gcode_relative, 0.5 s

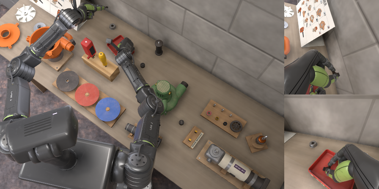R 689 46 32, 21 56 -80, 91 -41 -5, 0, tips 16 36 124, 17 57 126, 6 45 63, -10 43 56, -22 42 51. L 724 103 300, 54 -70 -47, -51 -72 48, 0, tips 17 -36 124, 17 -56 126, 6 -45 63, -10 -43 56, -22 -42 51. Base. Camera -42 -301 1363, 34 12 -93, 20 -98 -5

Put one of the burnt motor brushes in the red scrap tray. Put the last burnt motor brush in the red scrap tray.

T1 G91 G1 X0.6 Y0.6 Z3.8 A-0.4 B-0.3 C-0.5 S12.3
T1 M100 (thumb) -1.7 -12.6 0.8
T1 M100 (index) -1.5 13.4 0.5
T1 M100 (middle) 0.0 -1.5 4.7
T1 M100 (ring) 0.7 -2.8 5.0
T1 M100 (little) 0.0 -1.6 3.9
